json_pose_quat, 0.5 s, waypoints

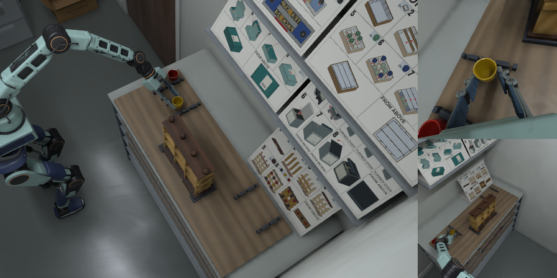R 721 -237 62, 34 -60 -72, -87 -49 0, 47. Base. Camera 220 -1092 1744, 28 32 -90, 83 -55 7
{"arm": {"position": [0.721, -0.237, 0.062], "rotation": [0.189, 0.802, -0.466, 0.322], "gripper": 0.047}, "base": [0.000, 0.000, 0.000]}

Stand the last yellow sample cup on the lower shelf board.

{"arm": {"position": [0.555, -0.293, 0.123], "rotation": [0.132, 0.866, -0.334, 0.349], "gripper": 0.037}}
